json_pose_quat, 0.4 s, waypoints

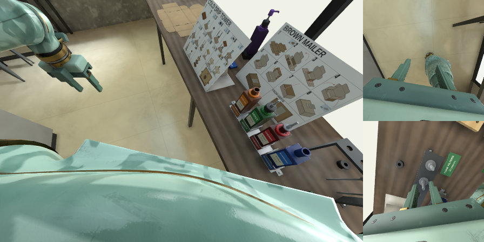R 255 -570 201, 0 0 -100, -92 39 0, 28. L 343 420 212, 0 -1 -100, 22 -98 0, 64. Base. Camera 121 14 567, 42 10 -90, 22 -97 0
{"right": {"position": [0.255, -0.570, 0.201], "rotation": [0.001, 0.550, -0.835, -0.001], "gripper": 0.028}, "left": {"position": [0.343, 0.420, 0.212], "rotation": [0.003, 0.994, 0.109, 0.000], "gripper": 0.064}, "base": [0.000, 0.000, 0.000]}

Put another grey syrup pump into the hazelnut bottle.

{"right": {"position": [0.255, -0.570, 0.192], "rotation": [0.001, 0.550, -0.835, 0.000]}}
